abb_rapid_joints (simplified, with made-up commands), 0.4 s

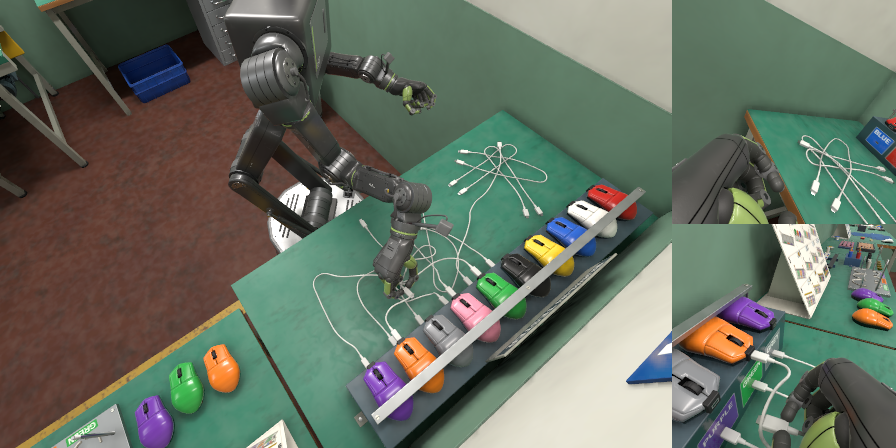R joints 21 -6 36 110 -56 -89 89, 374 -528 107, 39 -35 -85, -67 -74 0, 2, tips 18 34 106, 18 58 108, 6 45 63, -10 43 56, -22 42 51. L joints -18 16 -24 128 -15 -40 95, 402 72 95, 50 -72 -47, -82 -57 0, 10, tips 17 -29 106, 17 -65 108, 6 -43 74, -10 -40 66, -21 -39 59. Torso joints 459. Base. Camera 292 -774 855, -12 47 -87, 99 16 -5
T_ROB_R: MoveAbsJ [20.6,-5.6,36.2,109.6,-55.6,-89.4,88.7], v10, fine, tool0;
T_ROB_R: g_MoveTo 2.2;
T_ROB_R: Set_thumb [18.0,34.0,106.1];
T_ROB_R: Set_index [18.4,57.7,108.0];
T_ROB_R: Set_middle [6.5,44.7,62.5];
T_ROB_R: Set_ring [-10.3,43.0,55.9];
T_ROB_R: Set_little [-22.0,41.9,50.9];
T_ROB_L: MoveAbsJ [-18.2,16.2,-23.8,128.3,-14.9,-39.8,94.9], v10, fine, tool0;
T_ROB_L: g_MoveTo 9.8;
T_ROB_L: Set_thumb [17.5,-29.4,106.4];
T_ROB_L: Set_index [17.4,-64.9,108.0];
T_ROB_L: Set_middle [6.3,-43.4,74.0];
T_ROB_L: Set_ring [-9.8,-40.2,66.2];
T_ROB_L: Set_little [-21.4,-39.1,59.4];
Set_torso [458.5];
Set_base [0.0,0.0,0.0];

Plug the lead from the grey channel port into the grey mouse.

T_ROB_R: MoveAbsJ [21.8,-0.4,33.1,103.0,-54.2,-92.7,95.0], v80, fine, tool0;
T_ROB_R: g_MoveTo 0.0;
T_ROB_R: Set_thumb [19.0,43.5,101.1];
T_ROB_R: Set_index [20.4,48.2,102.0];
T_ROB_R: Set_middle [6.5,44.8,62.4];
T_ROB_R: Set_ring [-10.8,43.5,55.4];
T_ROB_R: Set_little [-21.5,41.7,51.1];
T_ROB_L: MoveAbsJ [-18.2,16.2,-23.8,128.3,-14.8,-39.9,94.9], v10, fine, tool0;
T_ROB_L: g_MoveTo 9.9;
T_ROB_L: Set_thumb [17.4,-28.6,106.5];
T_ROB_L: Set_index [17.5,-65.2,107.8];
T_ROB_L: Set_middle [6.3,-43.6,74.0];
T_ROB_L: Set_ring [-9.8,-40.2,65.9];
T_ROB_L: Set_little [-20.8,-39.3,58.8];
Set_base [0.2,0.2,0.0];
